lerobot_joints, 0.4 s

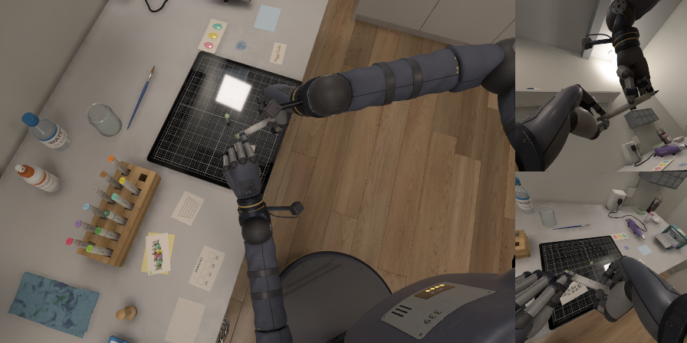R joints 87 24 -94 98 -122 64 -91, 566 26 187, -10 30 -95, 99 0 -11, 3, tips 17 33 107, 18 58 108, 7 45 62, -10 44 56, -22 42 50. L joints -4 5 -17 101 16 26 -10, 558 93 194, 96 -25 -10, -11 -4 -99, 0, tips 15 -35 124, 16 -55 125, 6 -44 66, -9 -40 58, -21 -39 53. Torso joints 684. Camera 264 215 881, 28 -16 -95, -45 -89 2
{"right_j1.pos": 87.1, "right_j2.pos": 23.6, "right_j3.pos": -94.2, "right_j4.pos": 97.9, "right_j5.pos": -122.2, "right_j6.pos": 64.1, "right_j7.pos": -90.8, "right_grip.pos": 3, "right_thumb_x.pos": 17.4, "right_thumb_y.pos": 33.4, "right_thumb_z.pos": 106.5, "right_index_x.pos": 18.3, "right_index_y.pos": 57.6, "right_index_z.pos": 108.4, "right_middle_x.pos": 6.6, "right_middle_y.pos": 45.0, "right_middle_z.pos": 62.3, "right_ring_x.pos": -10.4, "right_ring_y.pos": 43.5, "right_ring_z.pos": 55.6, "right_little_x.pos": -22.5, "right_little_y.pos": 42.4, "right_little_z.pos": 50.4, "left_j1.pos": -3.8, "left_j2.pos": 5.0, "left_j3.pos": -17.4, "left_j4.pos": 101.4, "left_j5.pos": 16.1, "left_j6.pos": 25.8, "left_j7.pos": -10.4, "left_grip.pos": 0, "left_thumb_x.pos": 15.4, "left_thumb_y.pos": -34.8, "left_thumb_z.pos": 123.6, "left_index_x.pos": 16.2, "left_index_y.pos": -54.6, "left_index_z.pos": 125.4, "left_middle_x.pos": 6.4, "left_middle_y.pos": -43.8, "left_middle_z.pos": 65.8, "left_ring_x.pos": -9.5, "left_ring_y.pos": -40.4, "left_ring_z.pos": 58.2, "left_little_x.pos": -21.0, "left_little_y.pos": -39.4, "left_little_z.pos": 53.1, "t1.pos": 683.8}

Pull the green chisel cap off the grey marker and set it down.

{"right_j1.pos": 87.2, "right_j2.pos": 24.1, "right_j3.pos": -94.2, "right_j4.pos": 98.3, "right_j5.pos": -122.2, "right_j6.pos": 64.1, "right_j7.pos": -91.0, "right_grip.pos": 1, "right_thumb_x.pos": 18.8, "right_thumb_y.pos": 44.3, "right_thumb_z.pos": 100.6, "right_index_x.pos": 21.3, "right_index_y.pos": 45.6, "right_index_z.pos": 101.4, "right_middle_x.pos": 6.6, "right_middle_y.pos": 45.0, "right_middle_z.pos": 62.7, "right_ring_x.pos": -10.6, "right_ring_y.pos": 43.3, "right_ring_z.pos": 55.8, "right_little_x.pos": -22.1, "right_little_y.pos": 42.4, "right_little_z.pos": 50.3, "left_j1.pos": -3.9, "left_j2.pos": 6.1, "left_j3.pos": -16.9, "left_j4.pos": 101.6, "left_j5.pos": 16.5, "left_j6.pos": 25.9, "left_j7.pos": -9.7, "left_grip.pos": 0, "left_thumb_x.pos": 19.2, "left_thumb_y.pos": -65.3, "left_thumb_z.pos": 109.1, "left_index_x.pos": 23.0, "left_index_y.pos": -22.4, "left_index_z.pos": 107.5, "left_middle_x.pos": 6.5, "left_middle_y.pos": -44.9, "left_middle_z.pos": 63.1, "left_ring_x.pos": -10.4, "left_ring_y.pos": -41.7, "left_ring_z.pos": 56.2, "left_little_x.pos": -21.0, "left_little_y.pos": -40.4, "left_little_z.pos": 51.6, "t1.pos": 683.8}
